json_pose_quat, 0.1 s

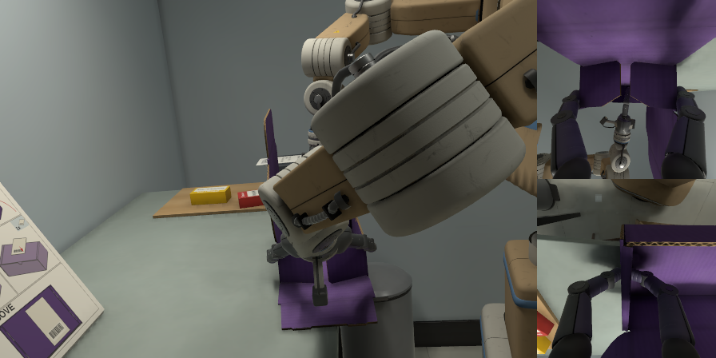R 413 -86 22, 12 6 -99, -25 97 3, 3, tips 0 -12 142, 0 7 141. L 363 110 45, 18 -83 -53, 97 23 -4, 126, tips 0 76 145, 0 -74 146. Base. Camera 175 809 344, 34 -91 -24, -94 -32 -11
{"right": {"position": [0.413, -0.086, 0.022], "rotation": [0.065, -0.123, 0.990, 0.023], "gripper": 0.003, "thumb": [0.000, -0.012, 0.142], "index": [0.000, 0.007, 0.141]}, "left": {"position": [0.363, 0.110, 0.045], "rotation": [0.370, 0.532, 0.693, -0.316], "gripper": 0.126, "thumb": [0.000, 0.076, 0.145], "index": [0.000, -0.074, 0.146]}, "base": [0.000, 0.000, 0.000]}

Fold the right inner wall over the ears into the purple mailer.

{"right": {"position": [0.413, -0.087, 0.022], "rotation": [0.066, -0.124, 0.990, 0.026], "gripper": 0.000, "thumb": [0.000, 0.012, 0.129], "index": [0.000, -0.016, 0.129]}, "left": {"gripper": 0.119, "thumb": [0.000, 0.073, 0.146], "index": [0.000, -0.069, 0.148]}}
